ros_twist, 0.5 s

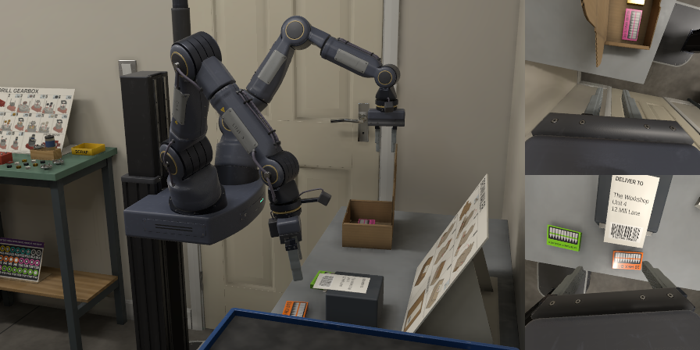R 422 -411 102, 17 1 -99, 28 -96 3, 108. L 521 265 217, 0 0 -100, -99 -12 0, 35. Base. Camera 775 -1660 684, -31 91 -28, 95 32 -3

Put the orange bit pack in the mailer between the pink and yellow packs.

right_twist: {linear: {x: -0.010, y: -0.074, z: -0.002}, angular: {x: 0.07, y: -0.05, z: -0.24}}
right_gripper: {position: 0.108}
left_twist: {linear: {x: 0.000, y: -0.001, z: 0.000}, angular: {x: 0.00, y: 0.00, z: 0.00}}
left_gripper: {position: 0.035}
cmd_vel: {linear: {x: 0.000, y: 0.000}, angular: {z: 0.000}}
